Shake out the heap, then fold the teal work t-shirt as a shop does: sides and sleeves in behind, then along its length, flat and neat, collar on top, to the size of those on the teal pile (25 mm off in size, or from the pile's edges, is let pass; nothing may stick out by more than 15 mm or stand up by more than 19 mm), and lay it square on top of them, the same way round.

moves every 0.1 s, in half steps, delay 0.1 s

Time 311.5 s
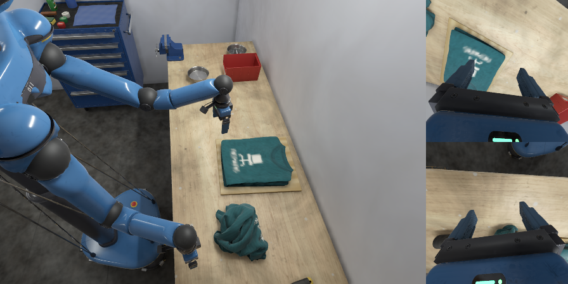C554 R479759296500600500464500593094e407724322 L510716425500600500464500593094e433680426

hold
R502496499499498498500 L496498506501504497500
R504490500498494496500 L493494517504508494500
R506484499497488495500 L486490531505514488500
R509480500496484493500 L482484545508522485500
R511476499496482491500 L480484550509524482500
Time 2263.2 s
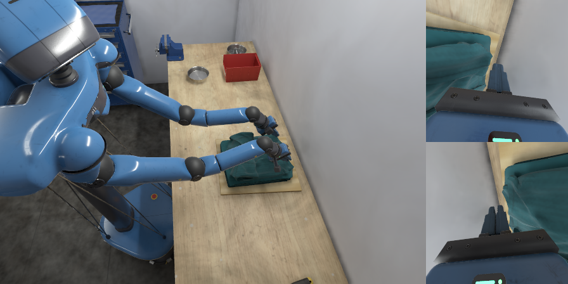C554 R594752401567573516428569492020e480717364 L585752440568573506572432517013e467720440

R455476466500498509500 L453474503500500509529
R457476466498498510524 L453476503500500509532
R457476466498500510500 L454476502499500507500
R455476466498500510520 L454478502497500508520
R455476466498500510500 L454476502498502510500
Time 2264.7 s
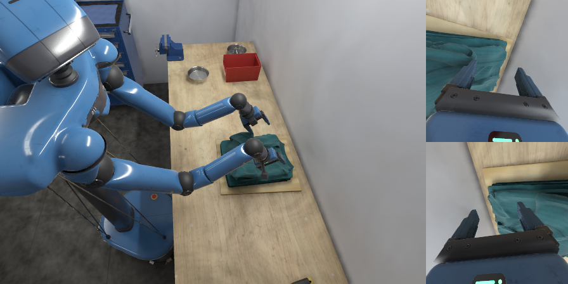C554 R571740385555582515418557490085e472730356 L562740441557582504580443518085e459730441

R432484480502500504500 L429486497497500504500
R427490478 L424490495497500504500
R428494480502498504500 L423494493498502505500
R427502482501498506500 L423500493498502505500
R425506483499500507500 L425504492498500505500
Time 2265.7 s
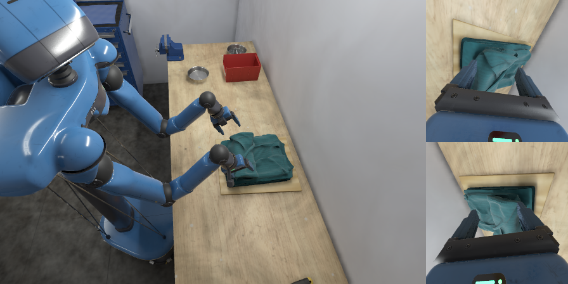C554 R534740376549586516414551490085e452746350 L524740437551586501584449518085e439746441

R495504498
hold
hold
R494504505499500498494 L497506499500502500494
R486510509500502496481 L498512496501502497481
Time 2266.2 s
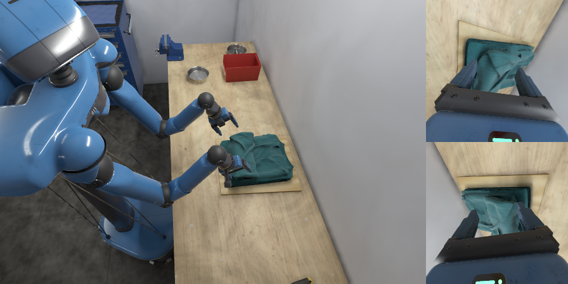C554 R533741376549586516414550490085e450747350 L522741437550586501585450518085e437747441

R482516513500504491500 L500520496503502496500
R478520515499506489469 L499526494503504496469
R477522516498506487500 L499530494503506496500
R477522516498506487491 L501530493502506495482
R482518513498504492500 L499524494503504496500
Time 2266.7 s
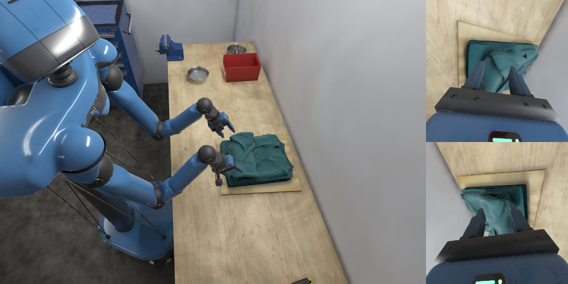C554 R527746379557581513419558493048e440751350 L522747436553585501584447514047e432749441

R487514511499502494500 L500516496503502496500
R494506505500502496500 L501508497
hold
R500500500 L500500500
hold
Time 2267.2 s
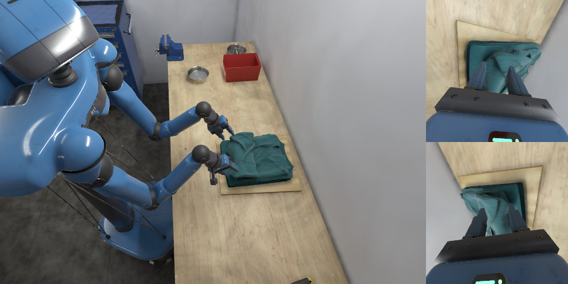C554 R525749381561579511421561495047e434754349 L523751435555584501583445512047e428751440

hold
hold
R501504497 L500504500
R503512496 L501512502
R505520497 L504520503
R507526496 L506526504
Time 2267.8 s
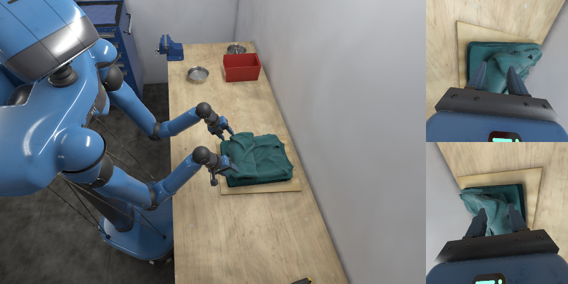C554 R525751381561579511421561495047e433754349 L523753435555584501583446512047e427751441

R507528496 L506530504
R506526499 L505528502
R506526499 L507526501
R506526499 L507526501
R504520500 L507522501
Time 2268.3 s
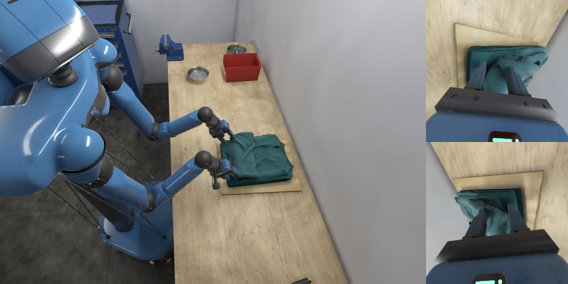C554 R527758380560579511421561495047e431755347 L525760436555584501583446512047e425752441

R504514500 L504516500
hold
R500502500 L500502500
hold
hold
hold
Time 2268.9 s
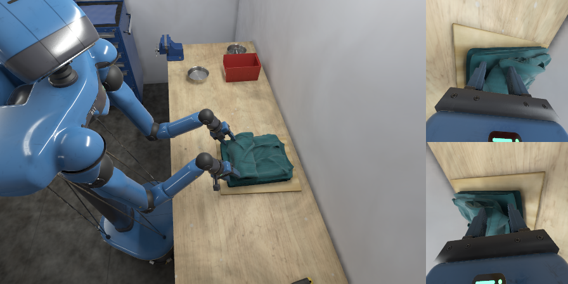C554 R528761380561579511421561495047e430755347 L526763436555584501583445512047e424753441

R500500500500502500492 L500500500501500502493
hold
hold
hold
hold
hold
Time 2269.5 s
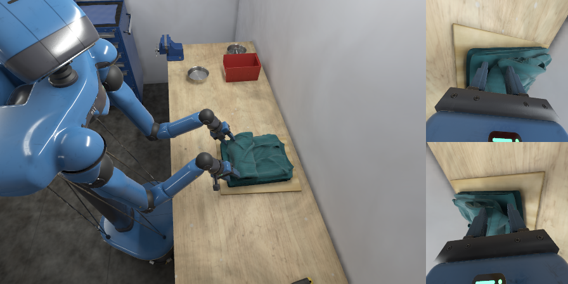C554 R528761380561579511421561495039e430755347 L526763436554584502583446512040e424752441

R500498500500500500492 L498500501500500500491
R498500501
R497500499500500500492 L497500499500500500493
R496502500 L497500499
R496502500500500500492 L497502499500500500491
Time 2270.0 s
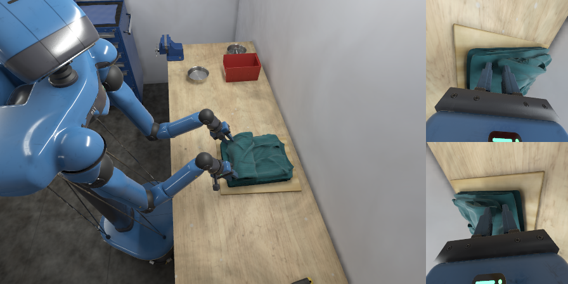C554 R528761380561579511421561495023e429755347 L525763436554584502583446512024e424753441

R496502500 L497502499
R496502500500498500493 L496502500500500500494
R496502500
R496500500500500500493 L497500499500500500492
R496500500 L497502499
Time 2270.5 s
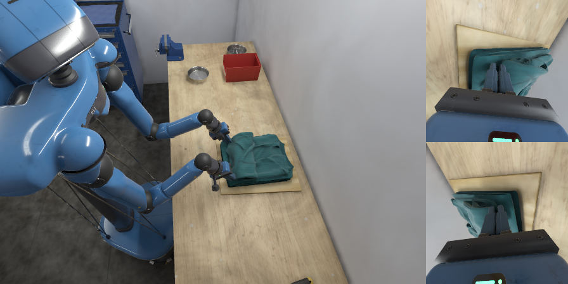C554 R527762380561579511421561495007e428756346 L525764436554584502583446512008e423753441

R496502500
L498500501
R497500499 L497500499
R497500499
hold
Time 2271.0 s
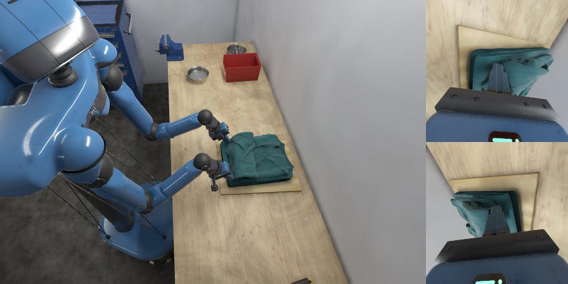C554 R526762380561579511421561495000e427756346 L524765435554584502583446512000e422753441

hold
R500490500 L500490500
R500480500 L500480500
R500472500 L501470502
R503468501 L501466502
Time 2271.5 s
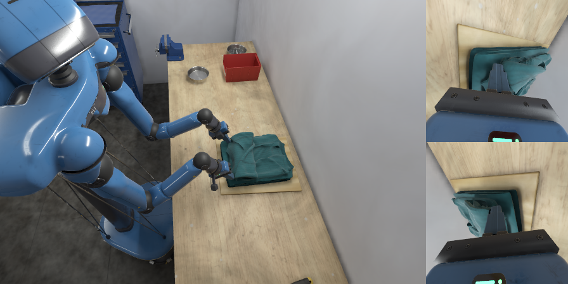C554 R526759380561579511421561495000e428756346 L524762435554584502583446512000e423753441

R504468500 L503466501
R503474501 L504470500
R503484501 L503480501
L500494500
R499498498
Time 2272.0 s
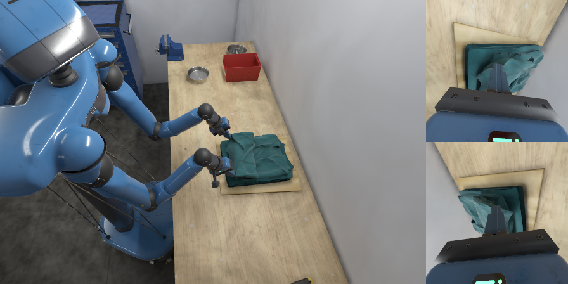C554 R527753380561579511421561495000e432754348 L525755436554584502583446512000e428751441

hold
hold
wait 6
R496494500500500496510 L496494500499500494510
R490490498500502491525 L488490499501500488525
R483488497501502484500 L481488498502500481500
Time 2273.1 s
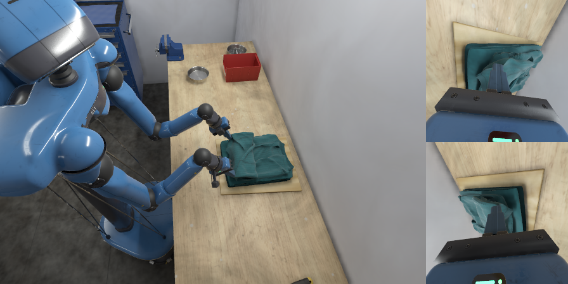C554 R526752380562578511422562495000e432754348 L525754436556583501582445512000e427751441

R480488496503500479525 L479486499502500477528
R481492494503500479500 L479492499502498477500
R485498496500502478505 L481498498504498476505
R488506497500502478500 L486506498503500474500
R489516496500500478505 L486512498503500474505
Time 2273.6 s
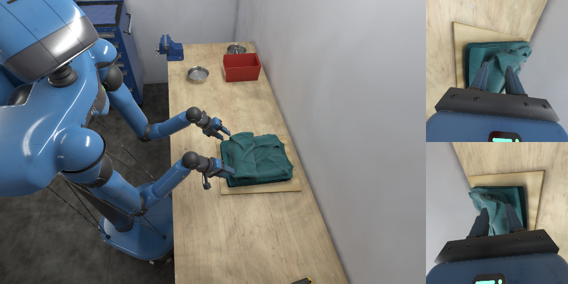C554 R522750379575566511434575497037e419757343 L519752435571570504569429511038e412756442

R492522497500500478500 L487518500504498476500
R492526497503502479503 L487524500504498476500
R495526498502502481500 L488524499504500480500
R496522500500500487500 L492520497502500486500
L497510499
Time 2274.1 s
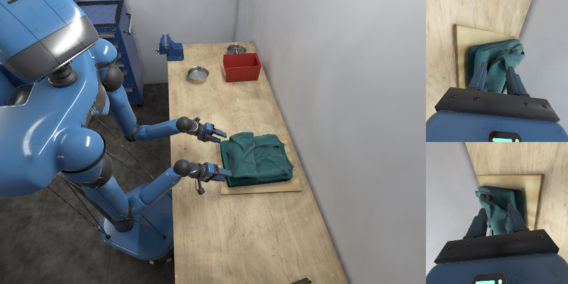C554 R520756378586549510451587498045e405758335 L516757435585553507552415509043e394758444

R500504500 L500504500501500497503
hold
hold
hold
hold
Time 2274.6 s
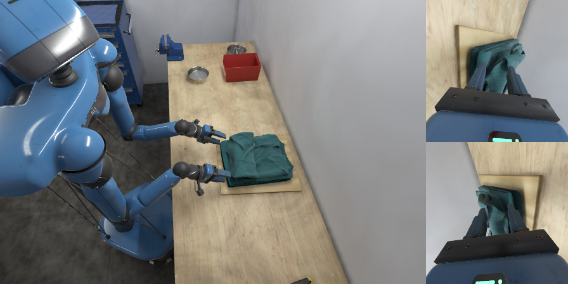C554 R519758378588547511453588498045e403758334 L516759435587550507549413508046e391758444

hold
R504500500 L505500502
R509500500500500500505 L510502502500500500505
R512502503 L517502503
R517502503500500500508 L521502503500498500504
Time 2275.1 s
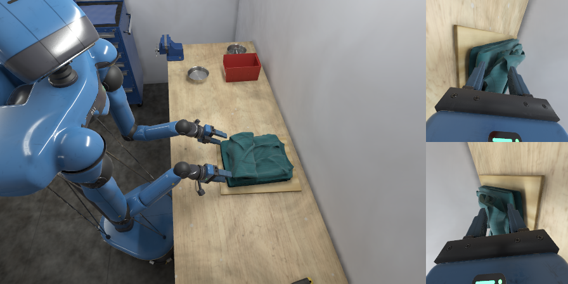C554 R521758378588547511453588498045e404758335 L517759435587550507549413508051e392758444

R520500504 L523502502
R520500504 L523504502
R519500502 L524500504
R519500502 L523500502
R519498502 L523500502
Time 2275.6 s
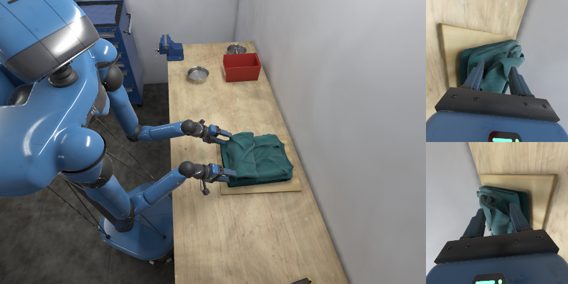C554 R526758379588547511453588498053e408758337 L524759436586550508549413509055e398758443

R519500502 L523500502
R521500501 L523498502
R521498501 L523498502
R516500501 L519500502
R510500502 L512498503
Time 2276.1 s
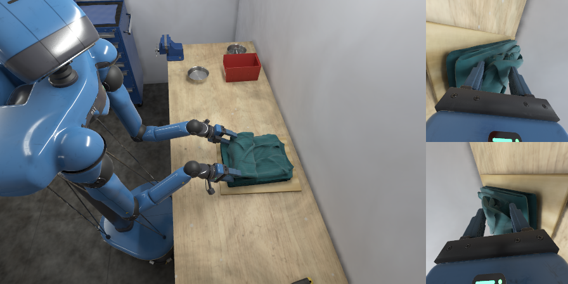C554 R532758380588547511453588498053e413758340 L531760436586550508549413509055e405757442

R504498500 L505500502
hold
L499498498
hold
hold
hold
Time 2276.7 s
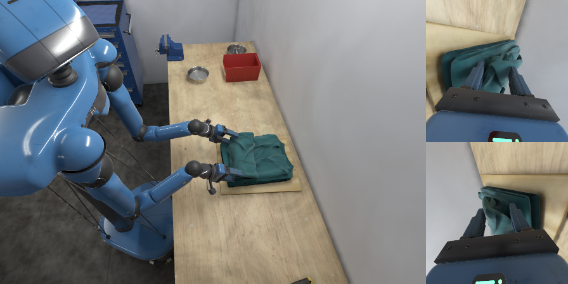C554 R533758380588547511453588498053e414758340 L531760437586550508549413509055e406757442

R500500500500500500492 L500500500500500500494
hold
hold
hold
hold
hold
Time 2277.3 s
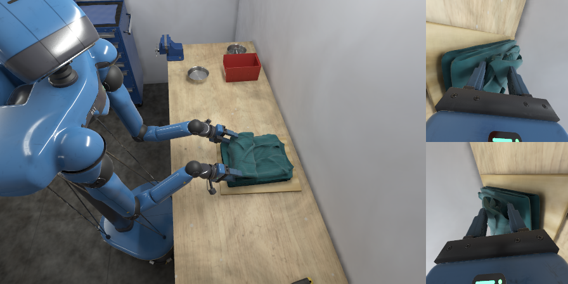C554 R533758380588547511453588498045e414758340 L531760437586550508549413509049e406757442

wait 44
R500500500500500500490 L500498500500500500493
L503494501
R500498500500500500490 L503492501500500500490
L504492500
R498500501500500500490 L504492500
R498500501500500500490 L503494501500500500497
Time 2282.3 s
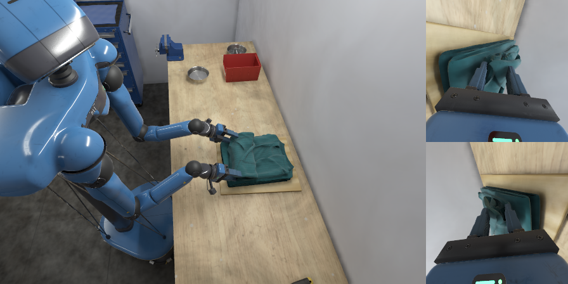C554 R533758380588547511453588498035e414758340 L532758437586550508549413509039e407757442

R500500500500500500490 L504496500
R500500500500500500490 L509496500
R500500500500500500490 L512498501
R500500500500500500492 L512500503
R500500500500500500495 L510500502
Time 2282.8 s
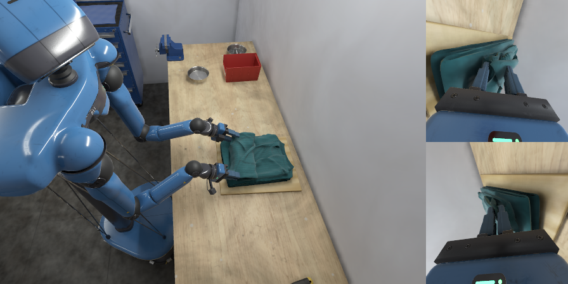C554 R533758380588547511453588498010e414758340 L534757437586550508549413509036e409757442

hold
hold
hold
R500498500500500500490
hold
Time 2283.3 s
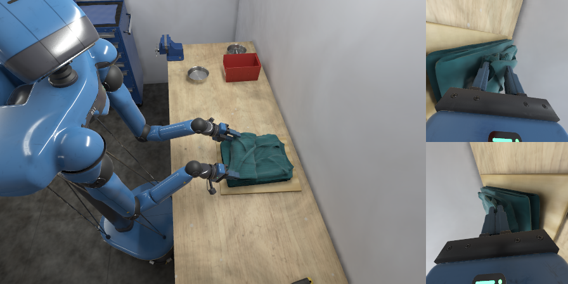C554 R533758380588547511453588498004e414758340 L535757437586550508549413509036e410756442

hold
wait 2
L500500496
L502500490500500500493
hold
L501498497500500500490
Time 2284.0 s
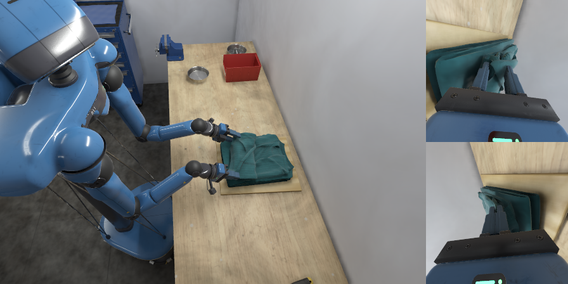C554 R533758380588547511453588498004e414758340 L535757436586550508549413508036e411756442

L503496501500500500490
L503494501500500500490
L503496501500500500490
L503496501500500500492
L503496501
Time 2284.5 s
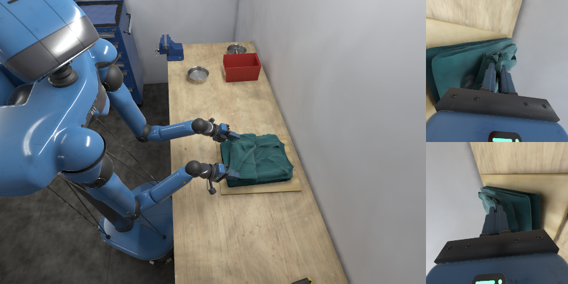C554 R533758380588547511453588498004e414758340 L536756436586550508549413508013e411756442

L502494499500500500495
L502494499500500500495
L503494501
L503496501
hold
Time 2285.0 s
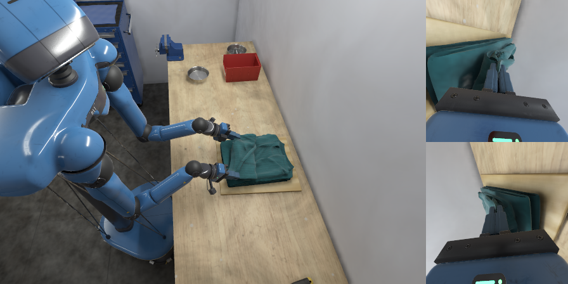C554 R533758380588547511453588498004e414758340 L537755436586550508549413508008e412756441

L500498500
L500498500
hold
hold
R500488500500498504500 L500488500500500504500
R503476501499498512500 L500474500498500510500
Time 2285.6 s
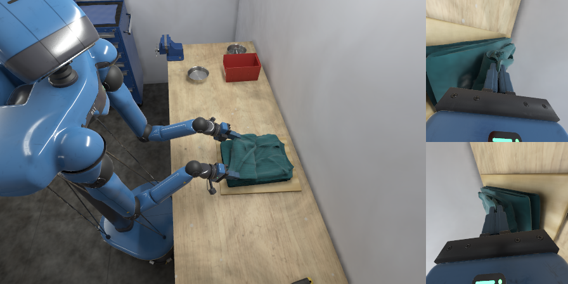C554 R533758380588547511453588498004e414758340 L537755436586550508549413508008e413756441

R507464501498500519500 L503462501497500517500
R512456503498500523500 L505456502499500521500
R520454504498498523500 L510454502499500521500
R524456504497498521500 L515456504496500520500
R530458503496498520500 L522458505496500520500
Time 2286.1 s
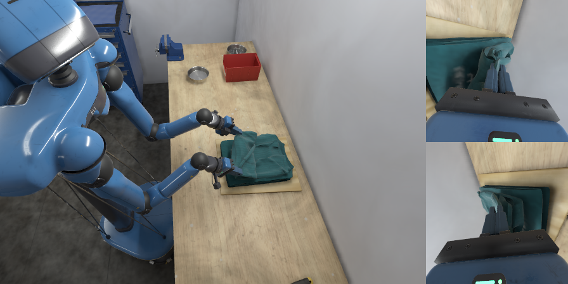C554 R535748381578561511439579496004e428756346 L538745436578562507561422509007e425752440

R538460504498498519500 L528460507498500519500
R543468506498498519500 L533466508499498516500
R546476507499496516500 L537472507498498514500
R547480506499496512500 L541478507497498512500
R550482507498498510500 L545480509499498512500
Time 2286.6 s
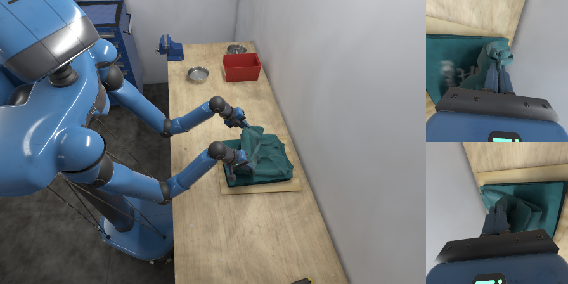C554 R546739382566574512426567493004e450747353 L546735438567574506573433512007e445742440

R551486509498498510500 L547484510498500510500
R553490508499498507500 L549488509499500507500
R553496508500500504500 L548494508500498504500
R554502509 L546500509
R554506509499500498500 L546506509499500498500
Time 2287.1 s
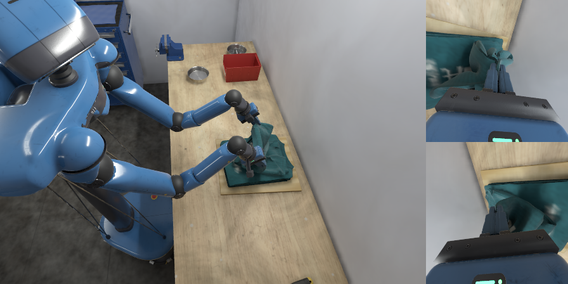C554 R561736384560579512421561491004e464737356 L560732440560580506579439513007e458730440

R553510508500500496500 L546512509500500496500
R553514508 L544516508500500496500
R553518508500500496500 L544518508500500496500
R553520508502500495500 L543518506500500496500
R550520507501500493500 L538522506501500493500
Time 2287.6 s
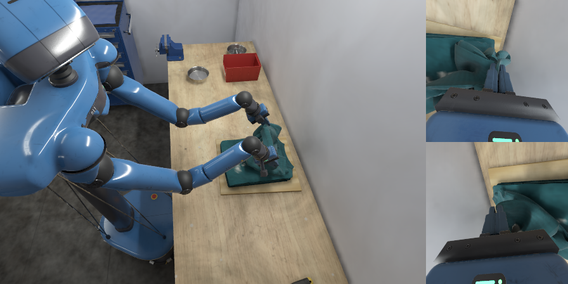C554 R577740387562578512423563491004e473728358 L574737443562578506577437513007e465723442

R549522505501500493500 L537526507501500493500
R550526507500500491500 L537532507501500493500
R548528508500500491500 L537532507500500491500
R548528508502500490500 L534534506500500491500
R548526508502500490500 L531536505502498490500
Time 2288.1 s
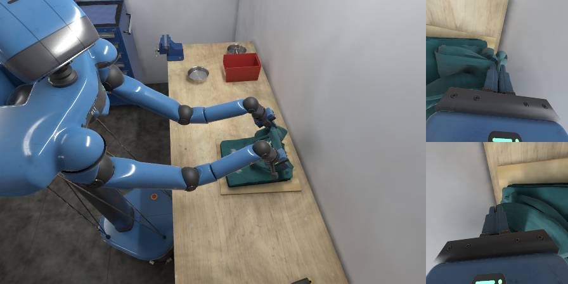C554 R591747389567573512427568492004e478721359 L585745445567574507573433513007e467719443

R544528508502500490500 L529534506502498490500
R536522505502500490500 L524528504500500491500
R526516503501500493500 L517520503501500493500
R512508503 L507512501
hold
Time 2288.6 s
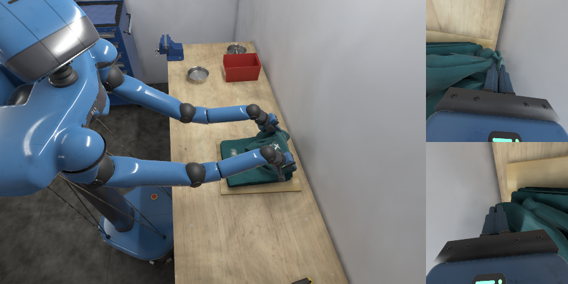C554 R601753390572569513432573492004e482715360 L591753446572569508568428512007e469717443

hold
hold
hold
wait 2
R490494498 L494490501
R480486496499502503500 L487480500499500503500
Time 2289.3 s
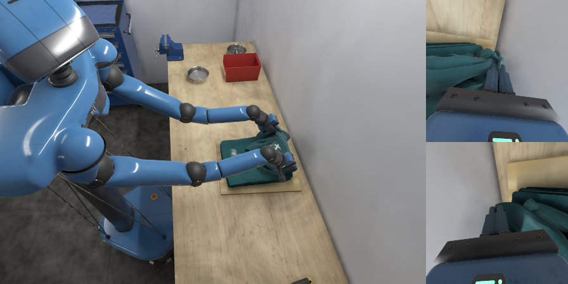C554 R601754390572568513432573493004e483715360 L591753446572569508568428512007e469717443

R469478495499502507500 L479470497500500504500
R462470494497500508500 L473462495499500507500
R454472493497500508500 L469462495499500507500
R454472493500500509500 L467464496499500507500
R454474493500500509500 L464466495499500507500
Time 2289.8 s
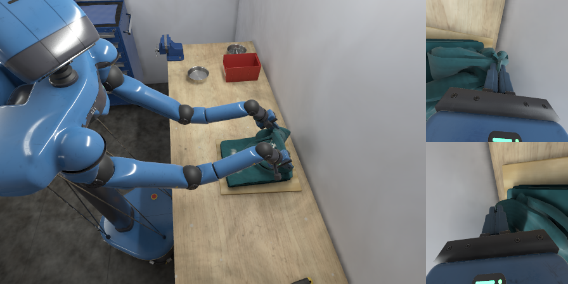C554 R593748389568572512428569492004e478722359 L585745445569572507571431513007e467720442

R454476491497500508500 L463464493499500507500
R452476492499500507500 L461468492499500507500
R453476494499500507500 L459472493498500505500
R452480492498500505500 L457478494498500505500
R452482492498500505500 L457480494
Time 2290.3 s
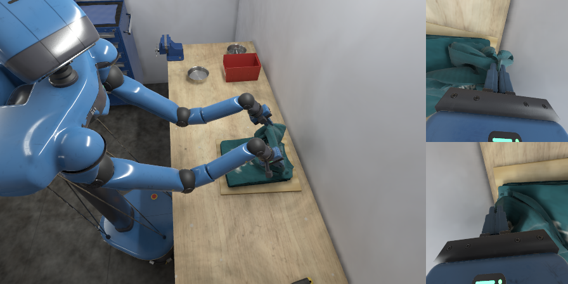C554 R579740387563577512424564492004e472729358 L574736443564576507575436513007e463725442

R450484493 L456484492500500504500
R450484493500500504500 L456484492
R449488491 L454488493500502504500
R447490492499500503500 L454490493
R447494492 L454494493
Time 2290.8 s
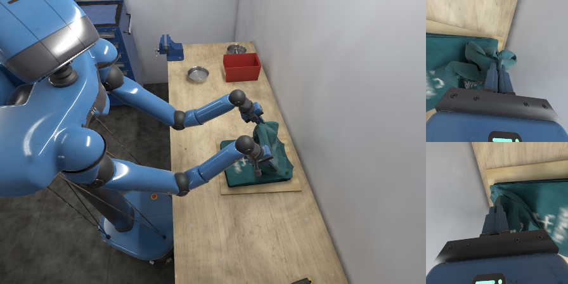C554 R566736385561578512422562492004e467734357 L563732442562578506577438513007e459729441

R450498493 L453498494500500500500
R450502493501502497500 L453506494500500496500
R450506493501502493500 L451512495499500494500
R451512491501502493500 L450516493501502493500
R452514492501502493500 L452518492501502493500
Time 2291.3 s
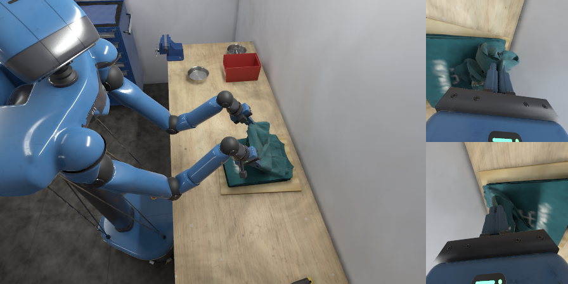C554 R552736383563577511424564492004e457742355 L550733440564577506576436513007e450738441

R453516494500502491500 L457522494501500493500
R457520494500502491500 L460524495502500490500
R459526493501502488500 L462530496501502488500
R460528495502502486500 L464534495500502487500
R462530496502504486500 L466536494502502486500
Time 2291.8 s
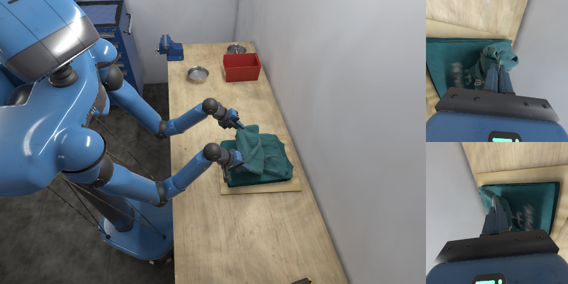C554 R540742381570571511430571494004e441751351 L538739438571570506570429511007e434748440

R464530495500502487500 L469536495503502488500
R467530496500500487500 L470538497503500488500
R472528498501500488500 L472538498500500487500
R481522498502502490500 L479532499499500489500
R486514498501500493500 L487524500501500493500
